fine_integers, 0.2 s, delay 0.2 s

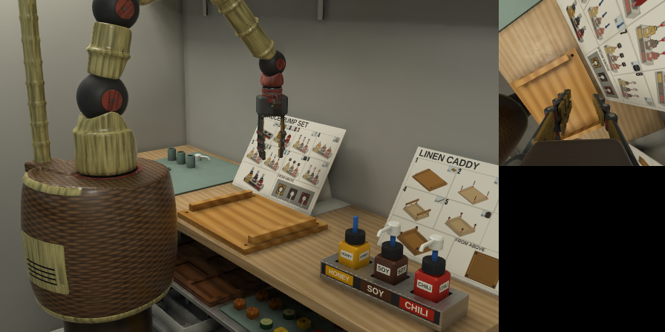R 550 -178 201, -1 -1 -100, 73 -68 0, 46. Base. Camera -937 -1148 664, 78 56 -28, 58 -82 0
55039,-17779,20053,28782,12535,-173,4606,0,0,0

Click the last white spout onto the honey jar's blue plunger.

60168,-8913,19352,27613,14959,-72,4608,2,6,0
